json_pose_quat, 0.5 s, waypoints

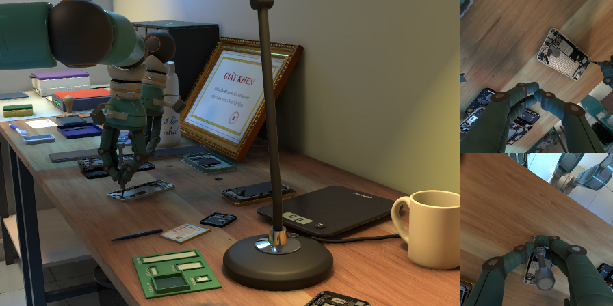R 502 -116 61, -10 3 -100, -54 84 7, 3, tips 0 -10 145, 12 8 146, -12 12 145. L 581 20 57, -28 -12 -95, -70 -65 29, 0, tips 0 4 145, 12 -4 146, -12 -5 146. Base. Camera 172 -1256 391, 43 87 -25, 90 -45 -2
{"right": {"position": [0.502, -0.116, 0.061], "rotation": [0.042, 0.282, -0.958, -0.026], "gripper": 0.003, "thumb": [0.000, -0.010, 0.145], "index": [0.012, 0.008, 0.146], "middle": [-0.012, 0.012, 0.145]}, "left": {"position": [0.581, 0.020, 0.057], "rotation": [0.115, 0.903, -0.399, -0.106], "gripper": 0.000, "thumb": [0.000, 0.004, 0.145], "index": [0.012, -0.004, 0.146], "middle": [-0.012, -0.005, 0.146]}, "base": [0.000, 0.000, 0.000]}

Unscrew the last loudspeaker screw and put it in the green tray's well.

{"right": {"position": [0.504, -0.113, 0.059], "rotation": [0.052, 0.622, -0.782, -0.007], "gripper": 0.000, "thumb": [0.000, 0.010, 0.135], "index": [0.012, -0.002, 0.142], "middle": [-0.012, -0.009, 0.135]}, "left": {"position": [0.581, 0.020, 0.056], "thumb": [0.000, 0.003, 0.144], "index": [0.012, -0.003, 0.146], "middle": [-0.012, -0.004, 0.145]}}
